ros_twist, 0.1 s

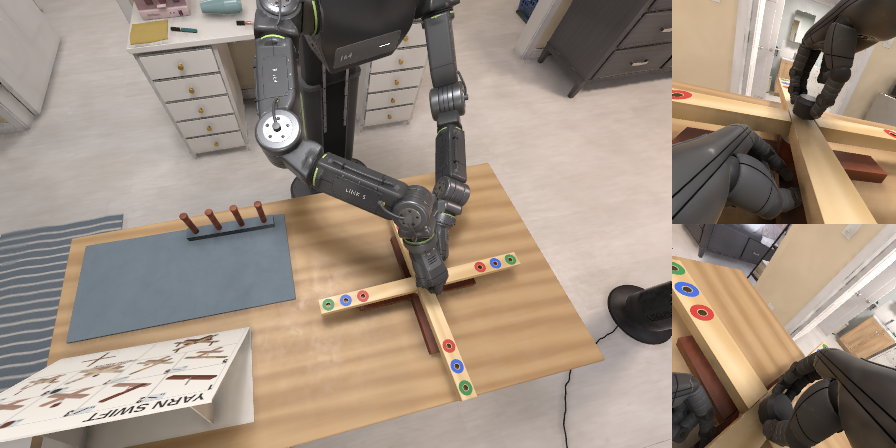R 686 -151 99, -2 0 -100, 100 8 -1, 23, tips 12 21 104, 20 57 105, 5 57 105, -9 36 47, -18 35 43. L 631 -122 30, 1 -82 -58, -100 -1 0, 4, tips 14 -27 105, 13 -51 105, 5 -37 63, -8 -34 56, -18 -33 50. Base. Camera 798 -442 767, -43 23 -88, 45 89 1

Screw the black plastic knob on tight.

right_twist: {linear: {x: -0.001, y: -0.007, z: 0.000}, angular: {x: 0.05, y: -0.05, z: -1.51}}
right_gripper: {position: 0.009}
right_thumb: {thumb_x: -0.003, thumb_y: -0.050, thumb_z: 0.020}
right_index: {index_x: 0.010, index_y: 0.030, index_z: 0.010}
right_middle: {middle_x: 0.001, middle_y: 0.031, middle_z: 0.010}
right_ring: {ring_x: 0.000, ring_y: 0.000, ring_z: 0.000}
right_little: {little_x: 0.000, little_y: 0.000, little_z: 0.000}
left_twist: {linear: {x: 0.000, y: 0.000, z: 0.000}, angular: {x: 0.00, y: 0.00, z: 0.00}}
left_gripper: {position: 0.004}
left_thumb: {thumb_x: -0.009, thumb_y: 0.000, thumb_z: -0.010}
left_index: {index_x: 0.000, index_y: 0.000, index_z: 0.000}
left_middle: {middle_x: 0.000, middle_y: 0.000, middle_z: 0.000}
left_ring: {ring_x: 0.000, ring_y: 0.000, ring_z: 0.000}
left_little: {little_x: 0.000, little_y: 0.000, little_z: 0.000}
cmd_vel: {linear: {x: 0.000, y: 0.000}, angular: {z: 0.00}}
